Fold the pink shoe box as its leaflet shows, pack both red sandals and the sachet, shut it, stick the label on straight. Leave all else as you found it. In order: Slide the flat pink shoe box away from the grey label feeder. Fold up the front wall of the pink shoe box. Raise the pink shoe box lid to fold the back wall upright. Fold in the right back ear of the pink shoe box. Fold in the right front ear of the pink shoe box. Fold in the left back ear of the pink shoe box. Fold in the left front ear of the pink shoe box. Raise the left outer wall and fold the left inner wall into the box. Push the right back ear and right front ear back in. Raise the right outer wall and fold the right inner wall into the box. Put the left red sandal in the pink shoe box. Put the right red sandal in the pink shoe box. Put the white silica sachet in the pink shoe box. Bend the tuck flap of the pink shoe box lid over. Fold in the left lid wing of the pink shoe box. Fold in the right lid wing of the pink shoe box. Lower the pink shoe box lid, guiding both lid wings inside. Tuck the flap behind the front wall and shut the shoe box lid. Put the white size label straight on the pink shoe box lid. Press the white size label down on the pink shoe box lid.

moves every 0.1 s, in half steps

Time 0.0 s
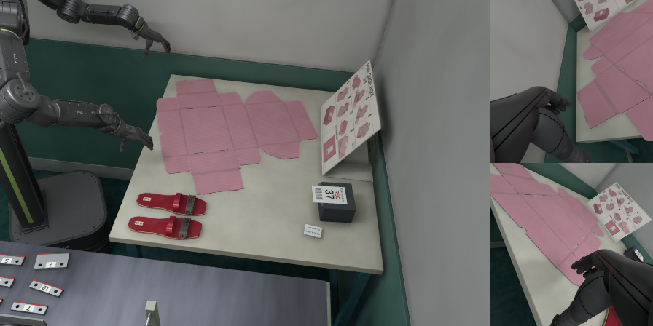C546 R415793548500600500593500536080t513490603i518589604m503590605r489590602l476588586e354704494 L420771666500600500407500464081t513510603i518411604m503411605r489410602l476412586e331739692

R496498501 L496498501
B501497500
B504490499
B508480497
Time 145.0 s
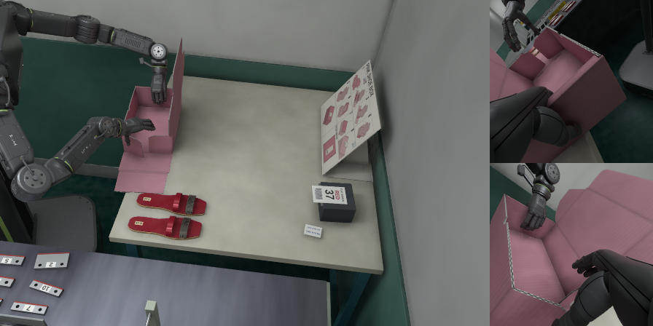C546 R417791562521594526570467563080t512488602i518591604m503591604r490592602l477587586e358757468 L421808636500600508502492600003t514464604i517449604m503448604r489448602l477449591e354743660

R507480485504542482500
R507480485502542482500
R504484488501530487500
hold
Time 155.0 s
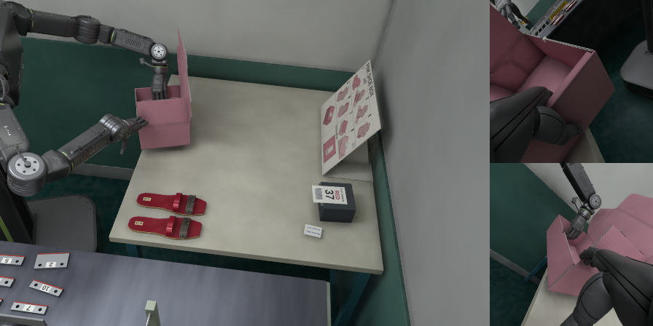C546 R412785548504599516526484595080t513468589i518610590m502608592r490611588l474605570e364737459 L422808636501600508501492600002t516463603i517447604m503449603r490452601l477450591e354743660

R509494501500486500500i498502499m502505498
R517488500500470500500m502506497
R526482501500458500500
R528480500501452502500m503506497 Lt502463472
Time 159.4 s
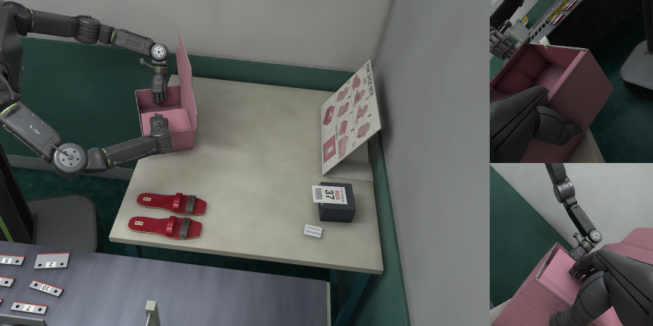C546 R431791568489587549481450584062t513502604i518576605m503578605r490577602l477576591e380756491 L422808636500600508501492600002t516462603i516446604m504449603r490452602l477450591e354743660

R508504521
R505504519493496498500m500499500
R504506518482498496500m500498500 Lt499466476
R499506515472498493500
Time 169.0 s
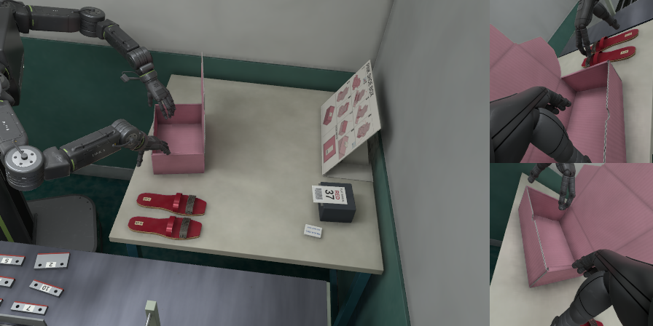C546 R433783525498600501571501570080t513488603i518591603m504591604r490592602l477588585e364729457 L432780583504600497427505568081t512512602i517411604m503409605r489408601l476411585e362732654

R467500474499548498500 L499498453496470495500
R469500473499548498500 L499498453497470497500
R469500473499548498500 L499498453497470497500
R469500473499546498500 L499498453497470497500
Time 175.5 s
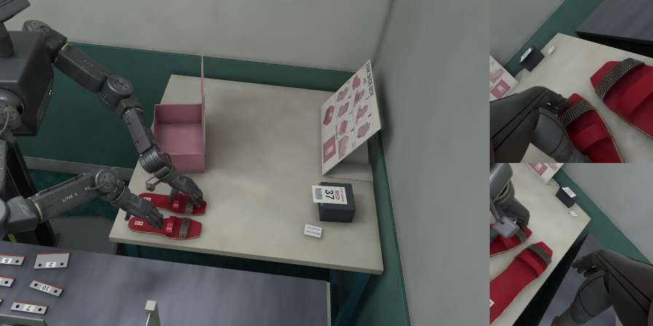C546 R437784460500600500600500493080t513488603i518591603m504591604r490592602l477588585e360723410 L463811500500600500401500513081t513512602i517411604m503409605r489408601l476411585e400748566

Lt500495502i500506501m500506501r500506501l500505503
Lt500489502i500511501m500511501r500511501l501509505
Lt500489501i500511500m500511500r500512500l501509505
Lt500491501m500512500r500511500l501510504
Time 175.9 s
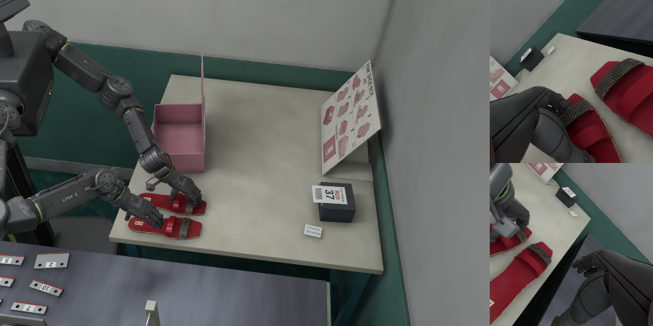C546 R437784460500600500600500493080t513488603i518591603m504591604r490592602l477588585e360723410 L463811500500600500401500513067t513501604i517424606m503420605r490420602l477420590e400748566

Lt500490500i500508499m500512500r500512500l500510503
Lt500488500i500497500m500512500r500512500l500510501
Lt500501500m500512500r500499500l500512500
Lt500495501i500505500m500499500r500501500l500502500
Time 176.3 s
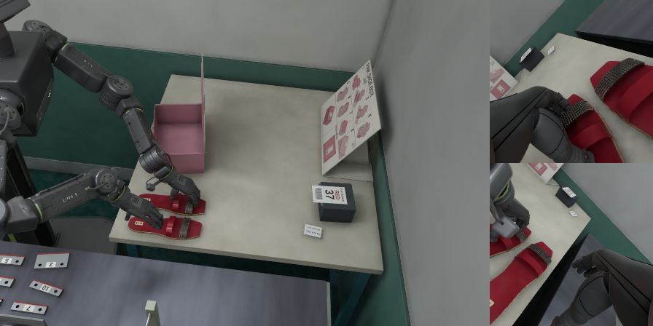C546 R437784460500600500600500493080t513488603i518591603m504591604r490592602l477588585e360723410 L463811500500600500401500513061t513500604i517422605m503431606r489426602l477434592e400748566

Lt499485500i500511500m500499499r500502500
Lt500474499i500515500m500502499
L499474503m501505499e510484505
L499432503t501478498i500515499m501508499r501504500l500502500e522468519
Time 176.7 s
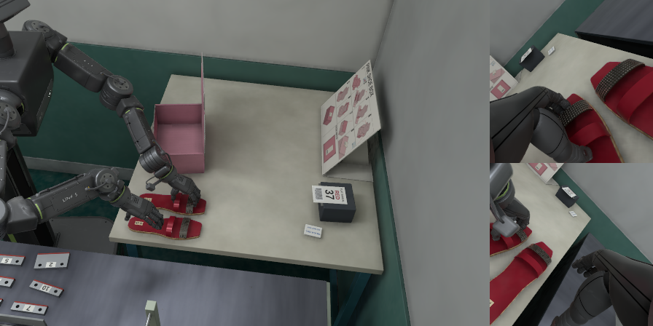C546 R437784460500600500600500493080t513488603i518591603m504591604r490592602l477588585e360723410 L463810500500600500401500513053t513493605i517426605m503429605r489425602l477431592e400748567

L499392503t500480498i500516499e533452530
L496364501i500516499e535440532
L494364507500502500500m500507499r500505500e536430533
L492378512500506500500e533428537
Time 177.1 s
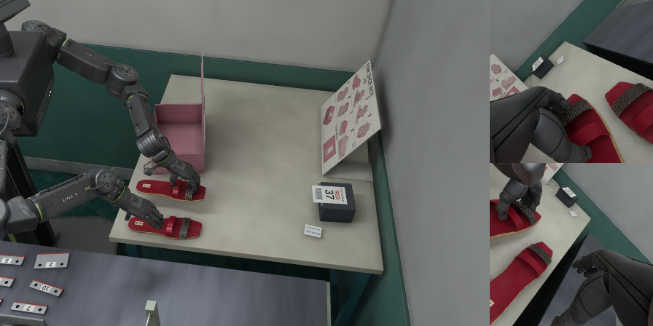C546 R437784460500600500600500493080t513488603i518591603m504591604r490592602l477588585e360723410 L463791501501600500401501513051t513492604i518427605m504430605r490426602l477433592e405740572

L486404526500514500500
L481434546502526499500
L474460561502538499500
L470480573501546497500
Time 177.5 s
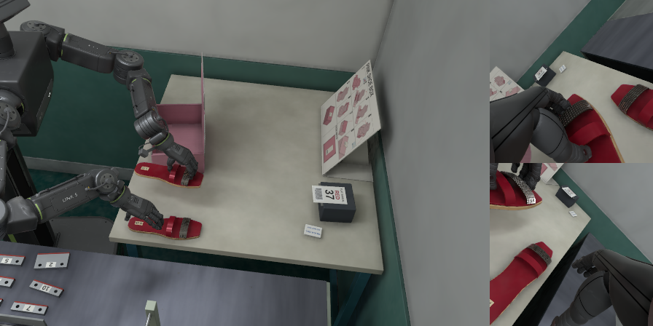C546 R437784460500600500600500493080t513488603i518591603m504591604r490592602l477588585e360723410 L460781507502600500404502527050t513492604i518427605m504430605r490427602l477433592e409733583

L468492578501550497500
L467498583501550497500
R501500502 L467500583503550497500
R504502505 L470500584503552497500
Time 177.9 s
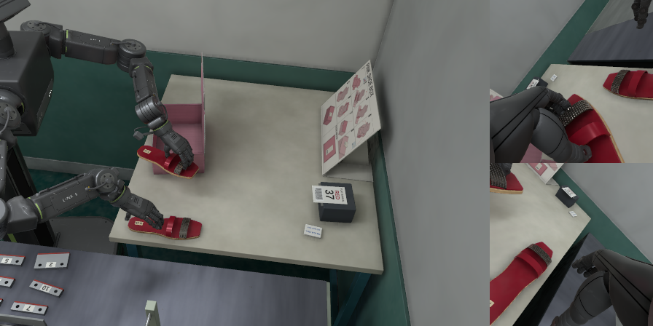C546 R437784460500600500600500493080t513488603i518591603m504591604r490592602l477588585e360723410 L456781519504600500414503551050t513492604i518427605m504431605r490427602l477433592e409733601

R508504510 L474500585503552497500
R511506513 L479500585501552497500
R517510517 L485500585501552497500
R523514521 L491502585501552497500
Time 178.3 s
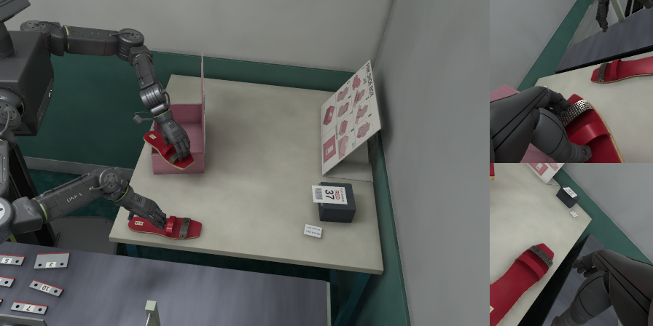C546 R440786462500600500600500493080t513488603i518591603m504591604r490592602l477588585e362725411 L453781532506600500432504573050t513492604i518427605m504431605r490427602l477433592e405731616

R529516525 L497502582503550497500
R535520532 L502502580502548495500
R541522536 L506500579500546496500
R545526541 L513498579500546496500
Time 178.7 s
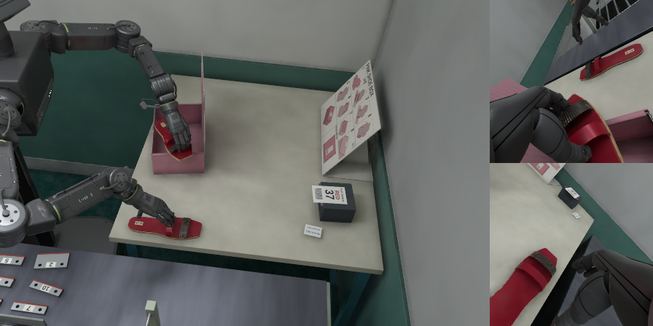C546 R446789466500600500600500493080t513488603i518591603m504591604r490592602l477588585e368731414 L453782544508600499454504588050t513492604i518428605m504431605r490427602l477433592e400729627

R551530545499502498500 L518498581500546496500
R556532547 L522500581502548495500
R560534550 L523500583503548497500
R560534550 L525500583503550497500
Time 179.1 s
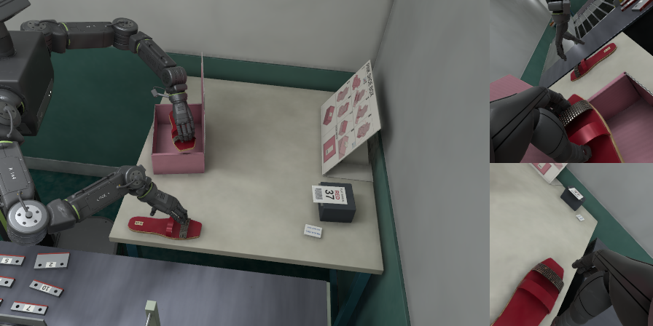C546 R455794473500600500600500492080t513488603i518591603m504591604r490592602l477588585e376740421 L457782557510599498477504597050t513492604i518428605m504431605r490427602l477433592e397730632

R550528543 L520498569501542497500
R532518528 L511498545499528498500
L504498522499514498500
L498498507
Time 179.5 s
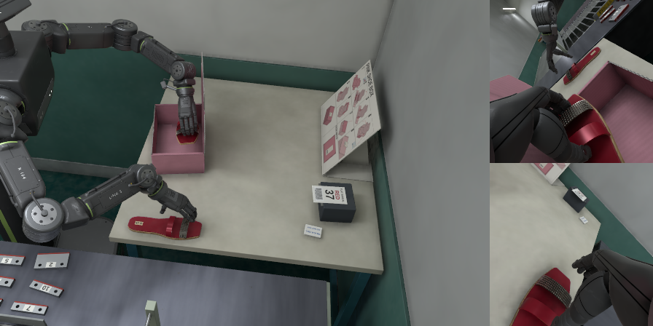C546 R460797478500600500600500492080t513488603i518591603m504591604r490592602l477588585e382744427 L459782564510599496493505600050t513492604i518428605m504431605r490427602l477433592e396731633

hold
R498498501500500500500 L497498499502500499500
L498498501
R498506501 L498518501
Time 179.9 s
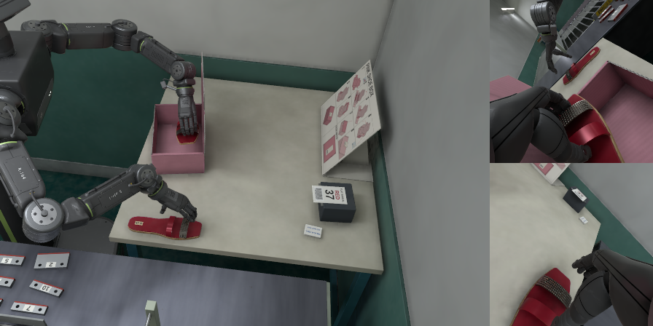C546 R460797478500600500600500492080t513488603i518591603m504591604r490592602l477588585e382745427 L459782564511599497493504600050t513492604i518428605m504431605r490427602l477433592e396731633

R498520501 L498552501e502520489
R498532501 L500584500e501536480
R498540501 L500604500e501546474
R498542501 L501604502e499550470
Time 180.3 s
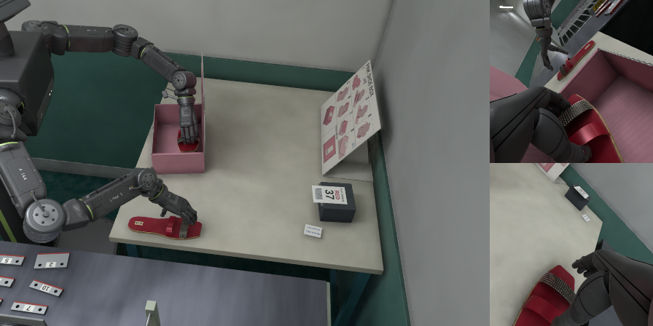C546 R460802478500600500600500492080t513488603i518591603m504591604r490592602l477588585e382746428 L460794564510599497493504600050t513492604i518428605m504431605r490427602l477433592e396736631

R498542501 L498594501e499546470
R498542501 L498578501
R496542501 L498564501
R496534501 L498548501
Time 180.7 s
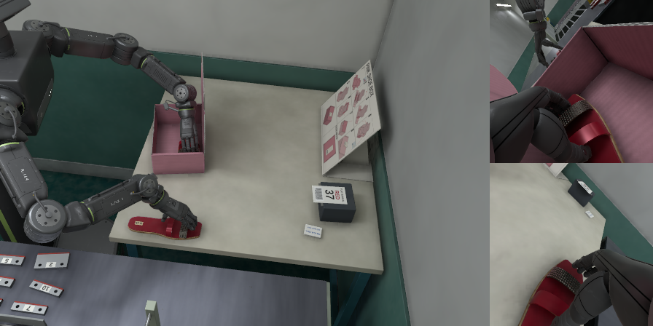C546 R460809478500600500600500492080t513488603i518591603m504591604r490592602l477588585e382749429 L460807564510599497493504600050t513491604i518428605m504431605r490427602l477433592e396742627

R498520501
hold
hold
hold
Rt500503501i500496502m500498501r500497501l500498502 L498500501t500487499i500511499m500504499
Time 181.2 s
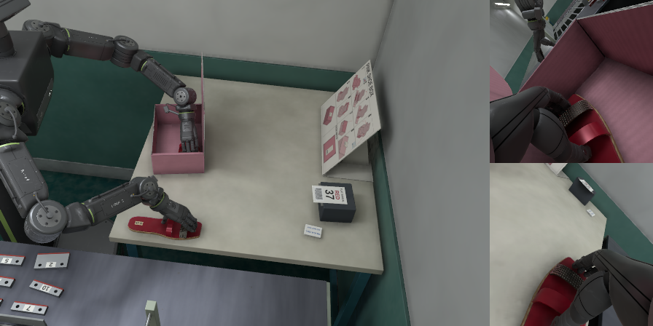C546 R460811478500600500600500492080t513488603i518591603m504591604r490592602l477588585e382750430 L460810564511599497493504600050t513492604i518428605m504431605r490427602l477433592e396744625

Rt500509502i500490502m500492501r500491501l500493504 Lt500495500i500504500m500502500r500501500
Rt500512502i500488502m500489501r500488500l500491505 Lt500501500i500499500m500499500r500499500l500499500
Ri500490500m500488500r500489500l500494503 Lt500501500i500498500m500498500r500498500l500498500
Rt500509500i500489500m500488500r500489500l500492503 Lt500501500i500498500m500498500r500498500l500497500
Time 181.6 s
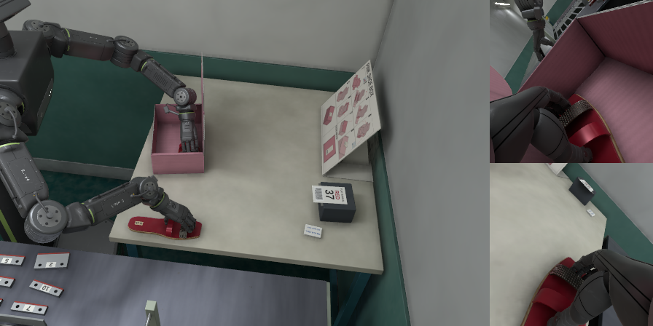C546 R460811478500600500600500492067t513499605i518578606m504580605r490579602l477580590e382750430 L460810564511599497493504600054t513494604i518426605m504429605r490425602l477432592e396744625

Rt500510500i500489500m500488500r500488500l500490502 Lt500501500i500498500m500498500r500497500l500497500
Rt500497500i500502500m500488500r500492500l500490501 Lt500504500i500495500m500493499r500495500l500493499
Rt500499500i499500500m500494500r500501500l500492500 Lt500511500i500489500m500486499r500490500l500488497
Rt500511501i500496500m500502500r500500499l500499500 Lt500513500i500490500m500483499r500489500l499487496
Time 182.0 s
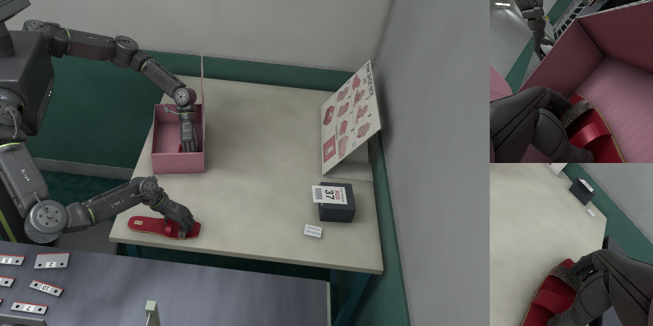C546 R460811478500600500600500492062t513497604i518575606m504569606r489572602l477568592e382750430 L460810564511599497493504600067t513500604i518418606m504421605r490419603l477423591e396744625

Rt500524500i500490500m500502500l500502500 Lt500508500m500490500r500494499
Rt500528498i500488499m500498499r500497500 Lm500498500
Rt500523498i499487499m500494498r500495500
R498490501i499485499m500493498 L496492501m500502500
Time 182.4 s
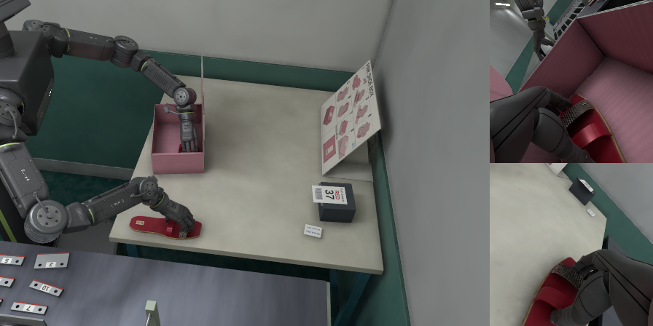C546 R460811478500600500600500492053t513507605i517574605m503571605r489575602l477570592e382750430 L460810564511599497493504600081t513508604i518413605m504412605r489413602l477416588e396744625

R498452501t500517499m500493499r500494500 L494460500l500498499
R498406501r501494500e510460481 L492420501l500498499
R498368501 L489388500
R497352503 L486376503500498500500e501438538
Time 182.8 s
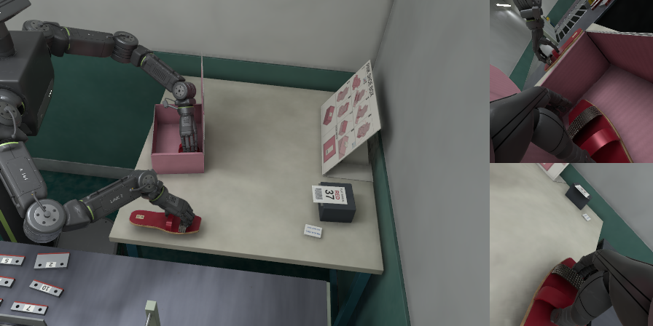C546 R461801478500600500600500492051t513507605i517573605m503570605r490573602l477570592e382746427 L459801564511599497493504600081t513508604i518413605m504413605r489413602l477415587e395740629

R493362511500496500500 L483384511498496501500e496440540
R491382527500488500500 L479398523498490501500
R486416552500476500500 L468424546497480503500
R481448580500462500500t499518499m500496500l500499500 L460444569497472503500
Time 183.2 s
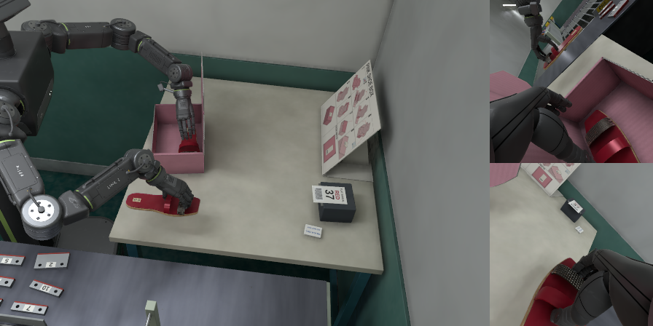C546 R460782481501600500600499497051t513507605i517573605m503569605r490573602l477570592e384739425 L457784567511599497488504599081t513508604i518413605m504413605r489413602l477414587e393731637

R478474600500454500500 L453462586495464504500
R475490610500450500500 L450472594493460503500
R474496612502448499500 L447476597493458503500
R474498612502448499500 L447478597493458505500
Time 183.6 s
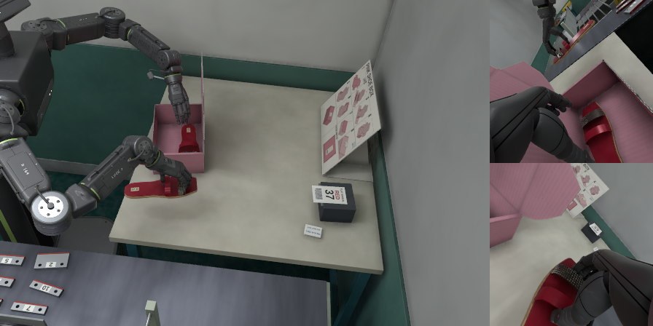C546 R456779497501600500597499522051t513507605i517573605m503570605r490573602l477569592e389741430 L449779581510599496468507595081t513508604i518413605m504413605r489413602l477414587e381727650

R475498610502448499500e537510542 L447478597495458504500
R475500610502448499500e541508547 L447480597495458504500
R475500610502446499500 L449480596495458504500
R474500612502446499500 L449480596493460505500
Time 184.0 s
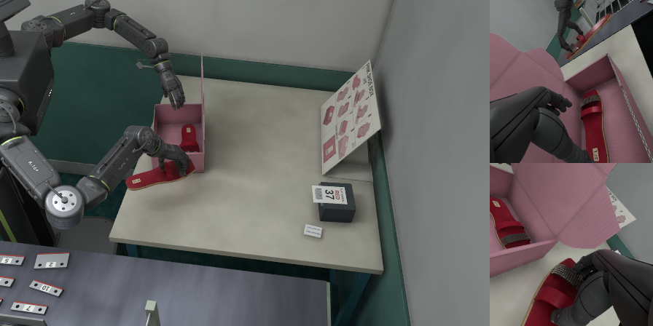C546 R453779514501600501587499549051t513507605i517572605m503570605r490573602l477569592e395742437 L441776596510599495447509584081t513508604i518413605m504413605r489413602l477414587e365723659

R474498612502446499500 L451480591495462504500
R474498612502448499500 L453480586495464504500
R473498611504448499500 L457482578497466503500
R475498610504448499500 L462484568496470501500
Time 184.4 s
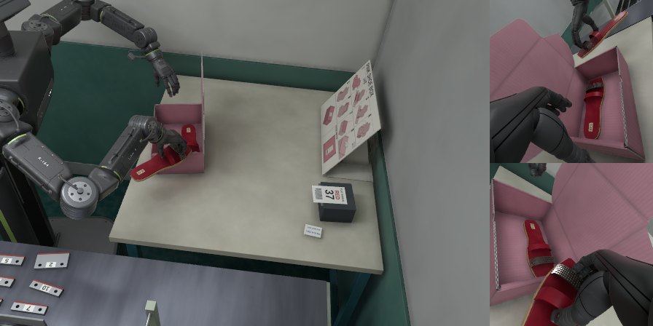C546 R449779532501600502569498572051t513507605i517572605m503570605r490573602l477569592e401744446 L434773610509599494431510572081t513508604i518413605m504413605r489413602l477414587e351719664

R475498610504448499500 L468486557496474501500
R475498610502448499500 L473488547496480501500
R475498610501448497500 L479492536498484501500
R475498610501448497500 L484494525498488501500
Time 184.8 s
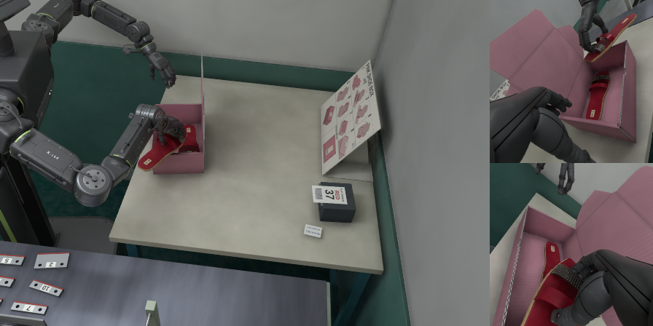C546 R445779550501600503546497589051t513507605i517572605m503570605r490573602l477569592e407745459 L430771619509599493422511562081t513508604i518413605m504413605r489413602l477414587e342716666

R475498610502448499500e531492593 L490496514
R475498610502448499500e529488598 L494496507
R473498609502448499500
R475498610503448497500
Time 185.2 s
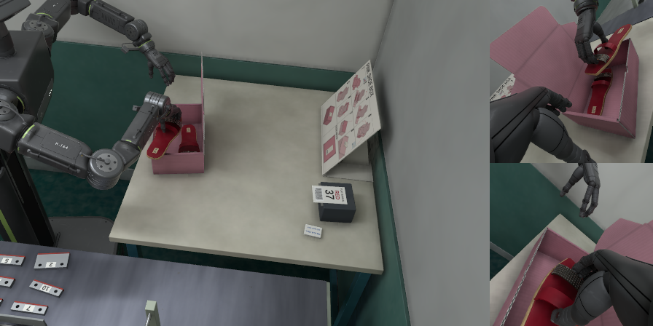C546 R442780568500600504519496598051t513507605i517572605m503570605r490573602l477569592e412743474 L429771621509599493420511559081t513508604i518413605m504413605r489413602l477414587e340716666

R474498608503448497500
R475498604504450499500
R480498576502464499500t499518498i501487500m501495499r499495500
hold
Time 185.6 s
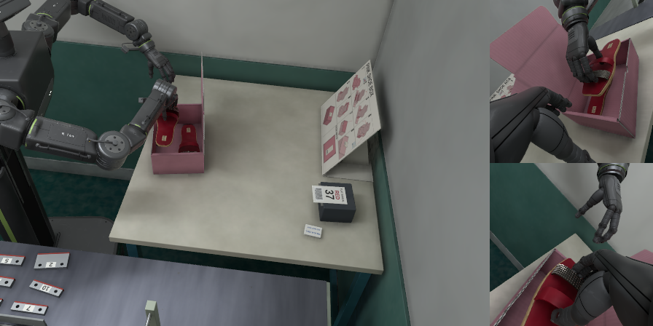C546 R438780584499600505493495600050t513508605i517572605m503569605r489573602l477569592e413742491 L429771621509599493420511559081t513508604i518413605m504413605r489413602l477414587e340716666

hold
hold
hold
hold
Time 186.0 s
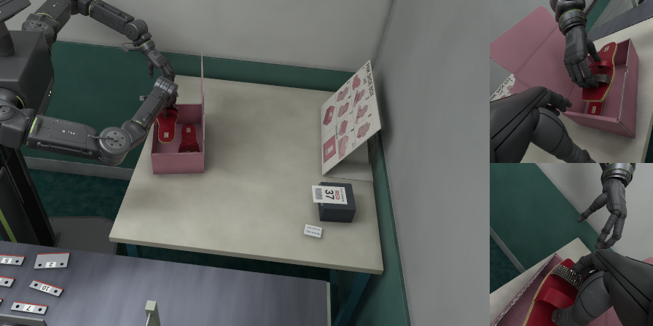C546 R438780586499600505489495599049t512508604i518572606m504569605r489573602l477569592e412742493 L429771621509599493420511559081t513508604i518413605m504413605r489413602l477414587e340716666

hold
Rt501517499r501494500
R499496496
R500496494 L498498494
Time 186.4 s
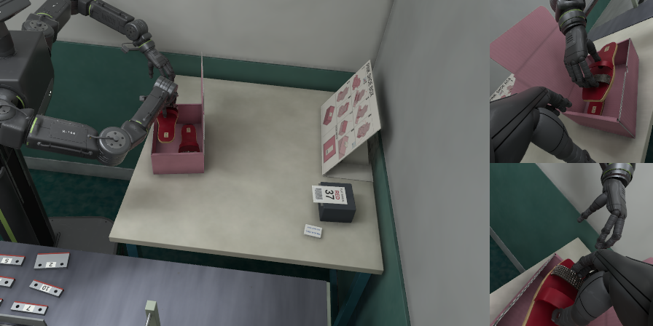C546 R438780586499600505490495599049t513508604i518572606m504569605r489573602l477569592e412742493 L429771621509599493420511559081t513508604i518413605m504413605r489413602l477414587e340716666

hold
R499498496
hold
hold
R499536498
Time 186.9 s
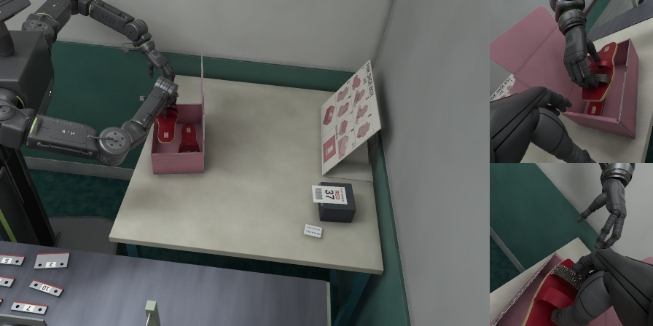C546 R438780586499600505490495599049t513508604i518572606m504569605r490572602l477569592e412742493 L429771620509599493420511559081t513508604i518413605m504413605r489413602l477414587e340716666

R499572498
R500606500
R500616500
R499608498
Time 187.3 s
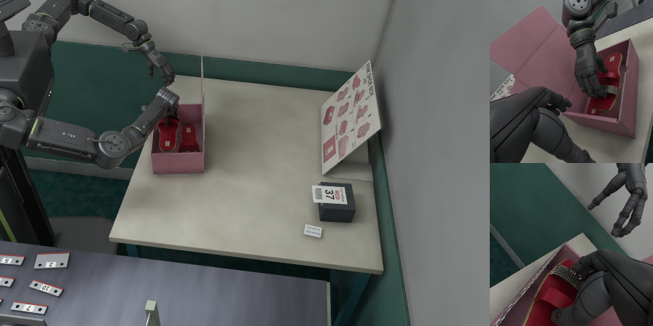C546 R438793586499600505489495599049t513508604i518571606m504569605r490572602l477569592e409748495 L429771620509599493420511559081t513508604i518413605m504413605r489413602l477414587e340716666

R499596498e482526522
R497578499e490510519
R499564496e496500517
R499542496t502517499i499488499e496498512
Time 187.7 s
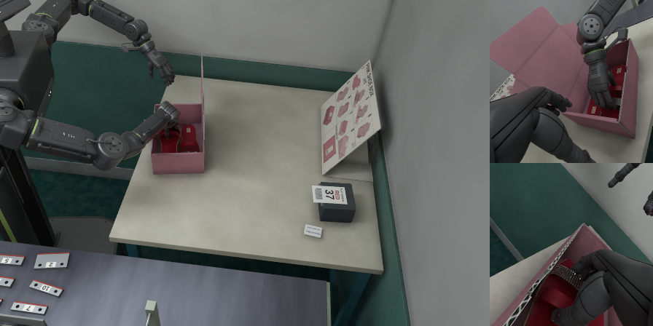C546 R438807586499600505489495599049t513508604i518571606m504569605r490572602l477569592e407752498 L429771620509599493420511559081t513508604i518413605m504413605r489413602l477414587e340716666

hold
hold
hold
L499498498
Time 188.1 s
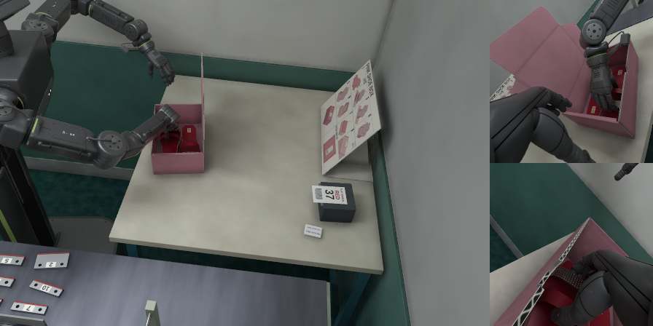C546 R438810586500600504490496599049t514508604i518572606m504568605r490571602l477569592e407751499 L429771620509599493420511559081t513508604i518413605m504413605r489413602l477414587e340715666

Rt499517499
R499498498500500500500
hold
hold
hold
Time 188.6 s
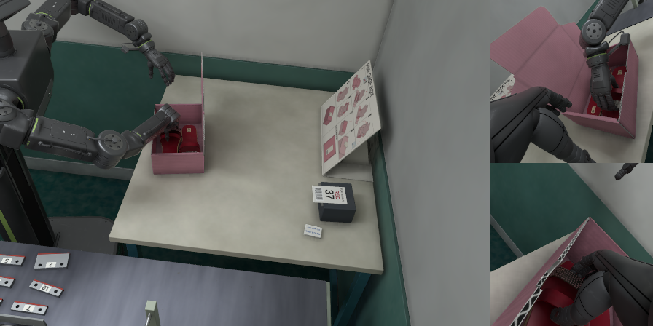C546 R439810586500600504490496599049t514508605i517572606m504568605r490571602l477569592e407751499 L429771620509599493420511559081t513508604i518413605m504413605r489413602l477414587e340715666

R497498499500500500500
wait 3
Rt498516499m499497500r500496500l501500500
R499500496t499508500i500494500m500498500r500498500
R499500496503500501500t501500500i500501500m501500500r500501500l499500500
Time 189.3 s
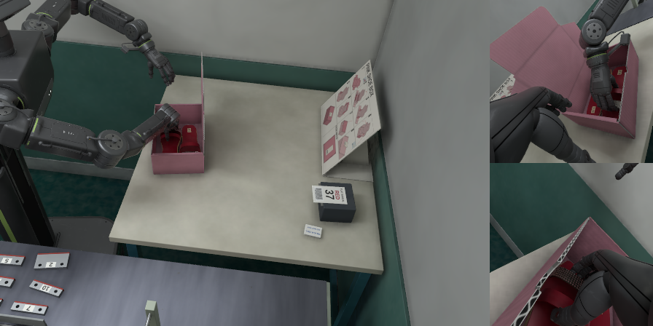C546 R439810586500600504490496599050t514508605i517572606m504569605r489571602l477569592e407751499 L429771620509599493420511559081t513508604i518413605m504413605r489413602l477414587e340715666

R499502496t500499500m501501500l500501500e500498500
R497502497503500501500t500499500i500501500m500502500r500502500l500502500e502498499
Rt500498500i500502500m500502500r500502500l501501500e503496501
Rt500497500i500503500m500503500r500503500l500503500
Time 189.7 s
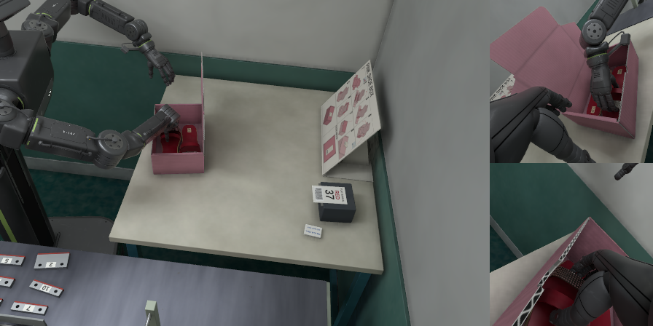C546 R438810586500600504490496599055t514505604i518575606m504571605r489574602l477570592e407750498 L429771620509599493420511559081t513508604i518413605m504413605r489413602l477414587e340715666

Rt499490500i500509500m500512500r500508500l499513497
Rt499484499i500512499m499518499r500510500l499517494
Rt498484497i500508499m499512499r500509500l500512495
Rt499488497m499504500r500506500l500504498
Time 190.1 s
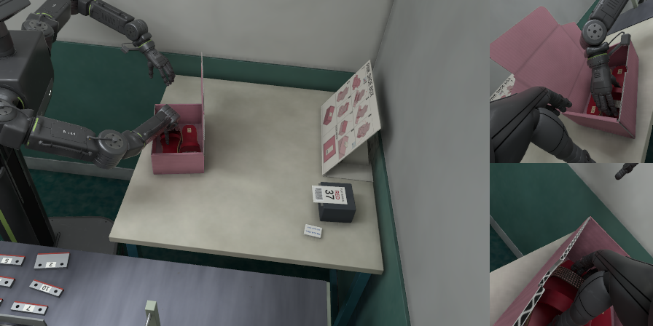C546 R438810586500600504490496599080t513490603i518587605m503587605r489585602l476586587e407750499 L429771621509599493420511559081t513508604i518413605m504413605r489413602l477414587e340715666

Rt499493497
Rt499498499
R497496499t500508502i500496501m500497500
Rt500518505i500491503m500495501
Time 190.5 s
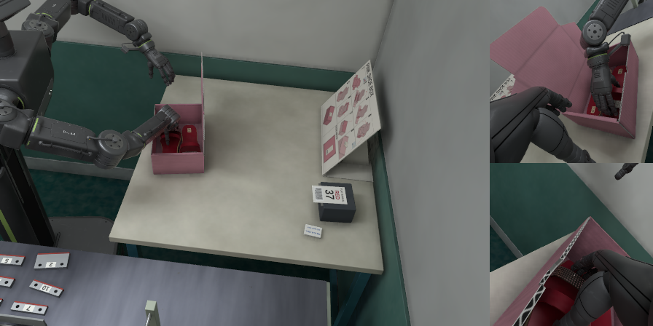C546 R438810586500600505490495599080t512490603i518584605m503585605r489587602l476586587e407750498 L429771620509599493420511559081t513508604i518413605m504413605r489413602l477414587e340715666

R497486499t501525505i500487503m500493501
R499476498t501520503
R499446498t500492498i500508498m500505499
R499408498t500485497i500509497
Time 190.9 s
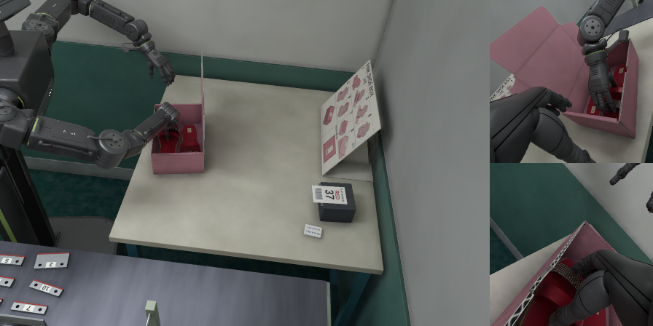C546 R439806586500600505490495599070t513500606i518582606m503583606r489587602l476586587e408749498 L429771621509599493420511559081t513508604i518413605m504413605r489413602l477414587e340715666

R498380494t500484496i500509497
R498366490t500495499i500503499
R500382472500506500500t500501500e529442457
R507408444500514500500i500498501
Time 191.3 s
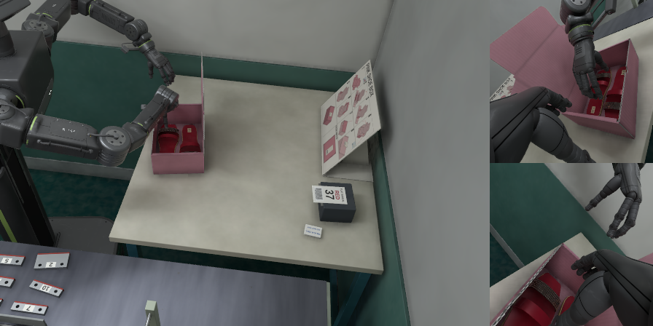C546 R439786584500600505491495600080t512491604i518588605m503587605r489587602l476586587e413741492 L429771621509599493420511559081t513508604i518413605m504413605r489413602l477414587e340715666

R513442410498522501500
R518468382499528503500
R520484366497530503500
R522492359497532503500
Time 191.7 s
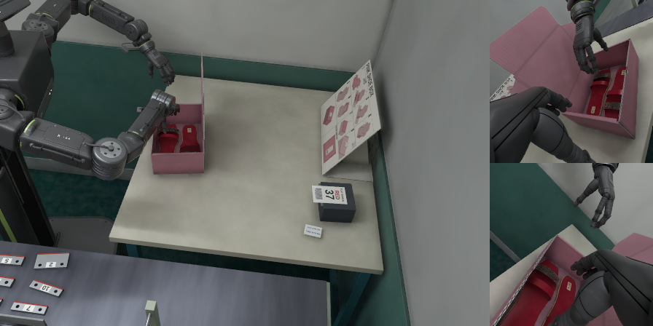C546 R442781567500600504506496600080t512492604i518586605m503587605r489587602l476586587e414737476 L429771620509599493420511559081t513508604i518413605m504413605r489413602l477414587e340715666

R523494357496534501500e475488377
R523496357496534501500e467486380
R522496355496534501500e461486384
R522496355496534501500e456482390
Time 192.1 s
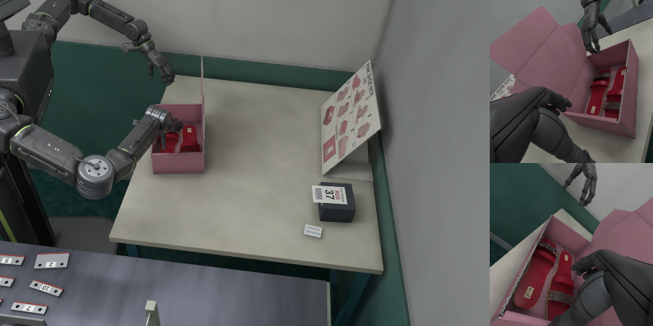C546 R446780545500600502524497597080t512492604i518586605m503587605r489587602l476586587e410735456 L429771620509599493420511559081t513508604i518413605m504413605r489413602l477414587e340715666

R522498359496534501500
R522498366498534501500
R518498373498534501500
R517498380497534499500
